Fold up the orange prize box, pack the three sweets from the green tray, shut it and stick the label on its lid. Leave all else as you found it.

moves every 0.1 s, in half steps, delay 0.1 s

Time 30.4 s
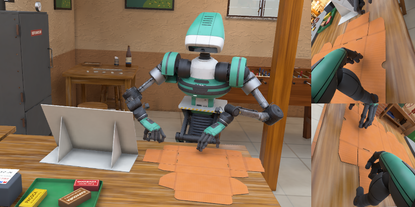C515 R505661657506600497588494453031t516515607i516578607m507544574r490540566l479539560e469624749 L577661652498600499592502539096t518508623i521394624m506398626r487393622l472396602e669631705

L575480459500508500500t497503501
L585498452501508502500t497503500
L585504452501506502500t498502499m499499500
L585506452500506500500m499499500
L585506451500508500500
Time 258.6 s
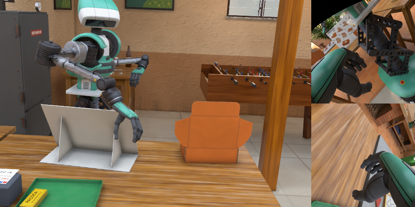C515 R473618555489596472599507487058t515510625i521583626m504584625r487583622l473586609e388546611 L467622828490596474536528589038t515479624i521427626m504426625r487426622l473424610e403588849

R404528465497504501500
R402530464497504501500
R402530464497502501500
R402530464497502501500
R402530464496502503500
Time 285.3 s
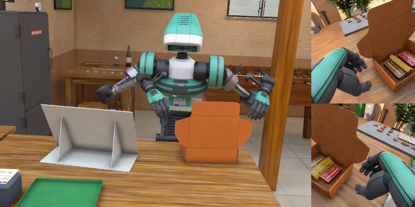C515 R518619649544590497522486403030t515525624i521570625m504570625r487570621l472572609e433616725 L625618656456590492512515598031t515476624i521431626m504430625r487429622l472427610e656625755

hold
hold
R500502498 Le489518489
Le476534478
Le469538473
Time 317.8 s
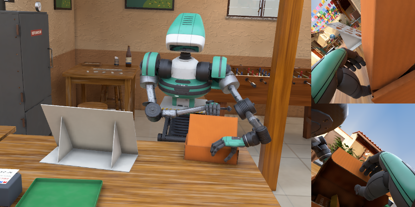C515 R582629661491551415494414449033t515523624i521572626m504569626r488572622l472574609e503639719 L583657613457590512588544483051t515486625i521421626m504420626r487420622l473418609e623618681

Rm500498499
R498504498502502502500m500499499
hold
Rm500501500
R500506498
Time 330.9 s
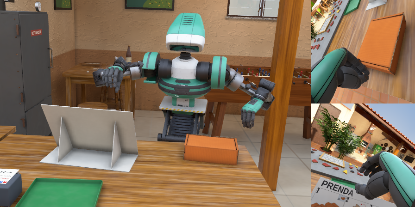C515 R455582619500574432476434428028t515525624i521569625m504568625r488569622l472571609e424594740 L619629647499600500581501559000t515457624i521449626m504451625r488449622l473447609e664617730

R403494484491504498500 Lt501499500
R441496492494502499500 Lt501499499i500501499
R479498498 Lt501497499
hold
hold
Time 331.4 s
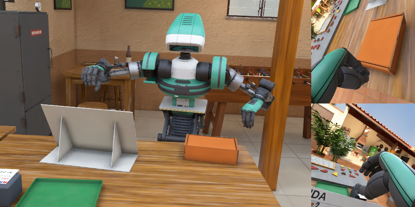C515 R435580616499570428474431433028t515525624i521569625m504568625r487569622l472571609e422593745 L618628647500600500581501559000t514460624i521451625m505451625r488449622l473447609e664617730

hold
hold
Lt501496498
L500498502
hold
Li501499500
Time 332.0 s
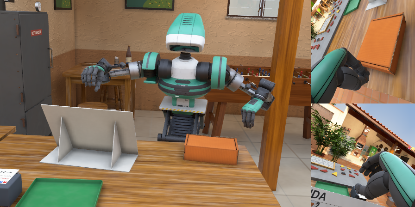C515 R436581616499570428473431433028t515525624i521569625m504568625r487569622l472571609e422593745 L619628647499600500581501559000t514461624i521452625m505451625r488449622l473447609e664617730

hold
Lt500496499
B500498500
B501493502
B502487505
B503479507
B504472509
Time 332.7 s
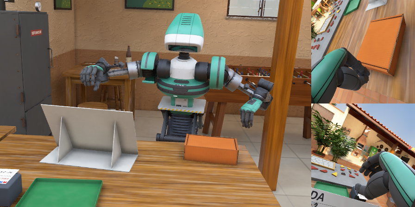C515 R434580615500570428474431433028t515525624i521569625m504568625r487569622l472571609e420593744 L616629648499600500580501559000t514461624i522452625m505451625r488449622l473447609e661617731

L494498501 B506466511
B507460513
Li500498500 B508454515
B509449517
Lt500497499 B509445519
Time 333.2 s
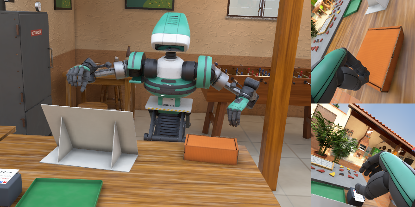C515 R419580610503570428477431432028t515525624i521569625m504568625r487569622l472571609e401593739 L600629652499600500577501563000t514461624i522452625m505451625r488449622l473447609e642617737

B510441520
B511437521
B511434522
B512433522
B512432523
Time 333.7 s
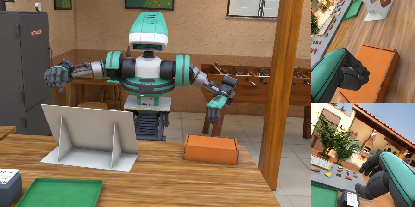C515 R397581601509570429483431430028t515525624i521569625m504568625r487569622l472571609e370593728 L574629657499600500572501569000t514461624i521452625m505451625r488449622l473447609e611617745

B512431523
B512430523
B512431522
B512433522
B511436522
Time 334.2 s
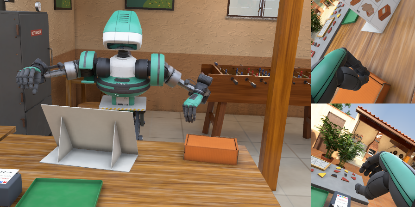C515 R373581589515570430489431429028t515525624i521569625m504568625r487569622l472571609e335593713 L545628660500600500566501575000t514461624i521452625m505451625r488449622l473447609e574617751

B510439521
B510443519
B509447517
B508452516
B507457515
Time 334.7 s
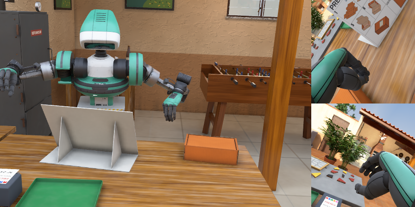C515 R354581577520570431494431428028t515525624i521569625m504568625r487569622l472571609e307593698 L520628661500600500560500580000t514461624i521452625m505451625r488449622l473447609e542617753

B506463512
B505470510
B504477508
B503483506
B502490503
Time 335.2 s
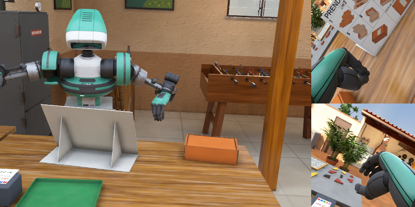C515 R345581570523570432497431428028t515525624i521569625m504568625r487569622l472571609e291593688 L507628660500600500557500582000t514461624i521452625m505451625r488449622l473447609e523617754

hold
hold
hold
hold
hold
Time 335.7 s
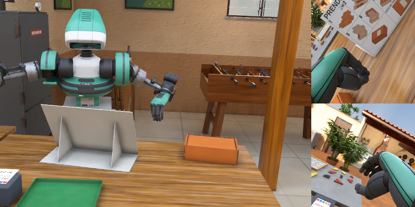C515 R345580569523570432498431428028t515525624i521569625m504568625r487569622l472571609e289593686 L507629660499600500557501582000t514461624i521452625m505451625r488449622l473447609e521617753

hold
hold
hold
R502542498496498499500
R503584494494498497500
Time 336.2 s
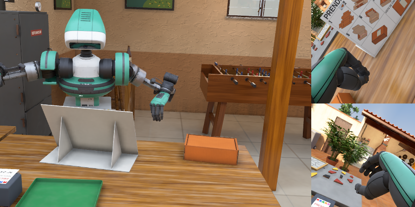C515 R344581569523569432497430429028t515525624i521569625m504568625r487569622l472571609e289593686 L506628660500600500557501582000t514461624i521452625m505451625r488449622l473447609e521617753

R501602492494496497500
R503600492492496497500
R503602492492496497500
R505600493492496497500
R507598491492496497500
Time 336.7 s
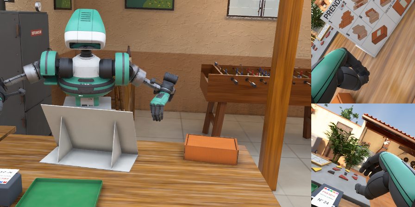C515 R345609567528564428498426433028t515525624i521569625m504568625r487569622l472571609e289604690 L506628660500600500557501582000t514461624i521452625m505451625r488449622l473447609e521617753

R510598489492498497500
R518596486492498497500
R530592484494498497500
R547582480494500499500
R560574476492500501500
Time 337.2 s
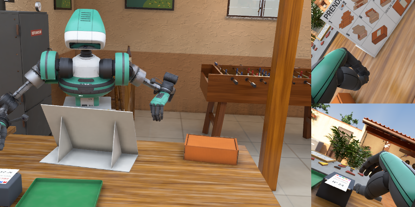C515 R351635563531559425498422438028t515525624i521569625m504568625r487569622l472571609e303627693 L506628660500600500557501582000t514461624i521451625m505451625r488449622l473447609e521617753

R566568473494500501500
R564560474494500499500
R542534486
R516512498
R500498500
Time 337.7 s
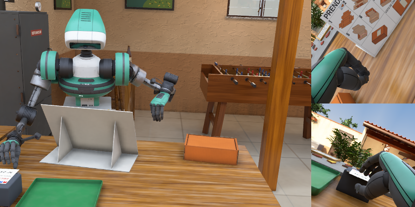C515 R366649557532555423498419442028t515525624i521569625m504568625r487569622l472571609e329642690 L506629660500600500557501582000t514461624i521451625m505451625r488449622l473447609e521617753

hold
R498500498
R498502482
R499502464
R498502455
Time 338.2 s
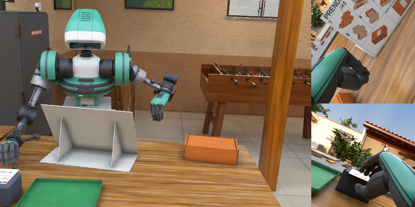C515 R365650555532555423498419442028t515525624i521569625m504568625r487569622l472571609e331641689 L506628660500600500557501582000t514461624i521451625m505451625r488449622l473447609e521617753

R498504457
R500502474
hold
hold
Rt500502500i500497500m500498500r500497500l500497500
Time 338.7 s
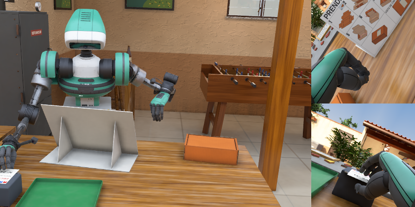C515 R365650548532555423498419442028t515525624i521569625m504568625r487569622l472571609e337637681 L506628660500600500557501582000t514461624i521451625m505451625r488449622l473447609e521617753

Rt500504500i500495500m500495500r500495500l500495500
Ri500495500r500495500l500495500
Rt500504500i500495500m500495500r500494500l500495500
Rt500503500i500495500m500495500r500494500l500495500
Rt500503500i500495500m500495500r500494500l500495500
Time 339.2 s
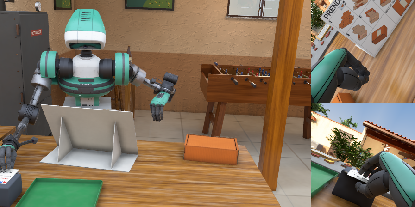C515 R365650548532555423498419442018t515530624i521563626m504563625r487562622l472565609e336637681 L506628660500600500557501582000t514461624i521451625m505451625r488449622l473447609e521617753

Rt500503500i500494500m500495500r500494500l500495500
Rt500504500i500494500m500495500r500494500l500495500
Rt500504500i500494500m500495500r500499500l501495500
Rt500504500i500494500m500495500r500500499l501495500
Rt500505500m500499500l500495500 Li500499500
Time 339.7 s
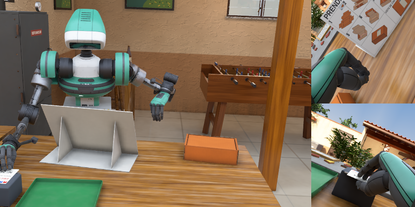C515 R365650548531555422498419442007t515534624i521554626m504556626r487557622l472557609e336637681 L506628660500600500557501582000t514461624i521451625m505451625r488449622l473447609e521617753

Rt500506500
Rt500504499i500497499m500497499l500494500
Rt500508497i500495498m500496498r500499500
Rm500495498
hold
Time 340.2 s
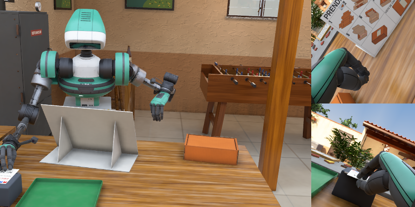C515 R365650548532555422498419442003t515536624i521551626m504556626r487557622l472549609e336637681 L506628660500600500557501582000t514461624i521452625m505451625r488449622l473447609e521617753

Rt501507498i500495498r500499500
Rt501508498
Rt501509497i499494498m500495498
Rt501510497r500498499
hold
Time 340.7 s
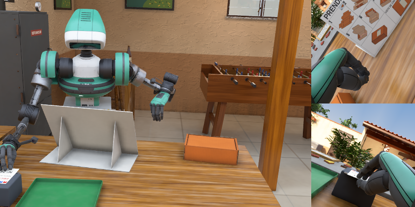C515 R365650548532554422498419442001t515537624i521550625m504556626r487556622l472549609e336637681 L506628660500600500557501582000t514461624i521452625m505451625r488449622l473447609e521617753

R500504500502500500500i499494497
hold
hold
R500488500t501510496i500493497m501494497
R499468504t502511496i500492497
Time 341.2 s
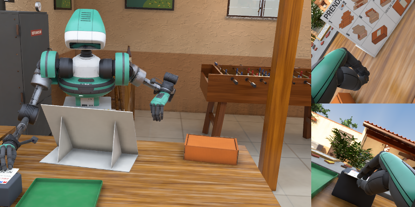C515 R365649548531555422498419442000t515538624i520551625m503556626r487556621l472549609e336637681 L506628660500600500557501582000t514461624i521452625m505451625r488449622l473447609e521617753

R499446510i500491496
R498430518m500497499
R491418523t501508498i499492497e417464501
R480414526t501509497e407450501 Li501498500
R458422527
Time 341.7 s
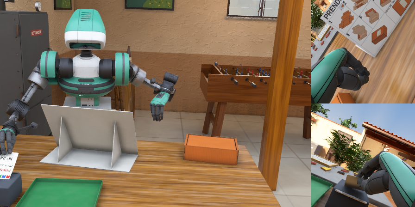C515 R363632552531555423498419441000t515540623i522550625m504553625r487554621l472549609e322632682 L506628660500600500557501582000t514461624i521452625m505451625r488449622l473447609e521617753

R440428524t501510497i498491497
R434428523 Li500498500
R440422524498500500500t501505498i499493497m500498499
R461416523496500499500t502506498
R483406522494500501500i500495498m500499500
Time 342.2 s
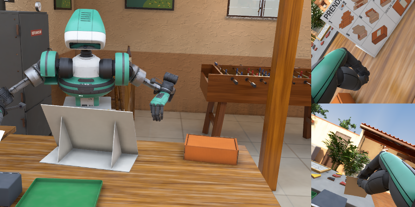C515 R348612558531554422497419442000t514538624i520548625m504553625r487554621l472549609e300617686 L506628660500600500557501582000t514461624i522452625m505451625r488449622l473447609e521617753

R503404523494500501500t502509498i500497499
R517406524492500501500e480456499
R532412529490500501500e489468494
R546418533490500501500
R560432534492498501500
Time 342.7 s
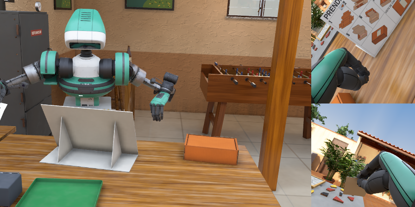C515 R352587565530549418498414448000t515539624i521548625m504553625r487554621l472549609e293605686 L506629660500600500557501582000t514461624i522452625m505451625r488449622l473447609e521617753

R568434537490498501500
R572440538490500499500
R566444535490500499500
R541464524
hold
